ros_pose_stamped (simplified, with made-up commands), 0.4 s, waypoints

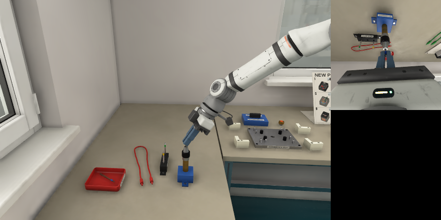R 698 0 166, 46 28 -84, -53 85 -1, 5. Camera 424 706 603, 42 -82 -38, -89 -45 -2
pose: {position: {x: 0.6980, y: -0.0005, z: 0.1664}, orientation: {x: -0.265, y: 0.922, z: 0.073, w: 0.271}}
gripper: {position: 0.0052}

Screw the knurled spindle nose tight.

pose: {position: {x: 0.6991, y: -0.0008, z: 0.1476}, orientation: {x: -0.407, y: 0.902, z: 0.017, w: 0.147}}
gripper: {position: 0.0437}
